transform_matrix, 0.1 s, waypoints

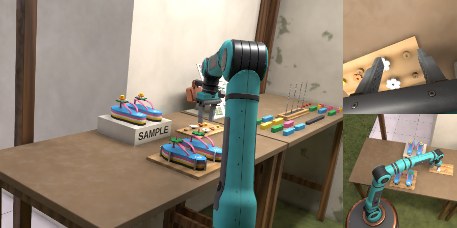R 692 -371 83, 0 0 -100, -18 98 1, 57. Camera -636 732 526, 80 -55 -25, -54 -83 11
matrix: -0.984 -0.176 -0.004 0.692 -0.176 0.984 0.005 -0.371 0.003 0.005 -1.000 0.083; gripper: 0.057

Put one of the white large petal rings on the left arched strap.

matrix: -0.948 -0.318 0.006 0.731 -0.318 0.948 0.002 -0.411 -0.006 0.000 -1.000 0.063
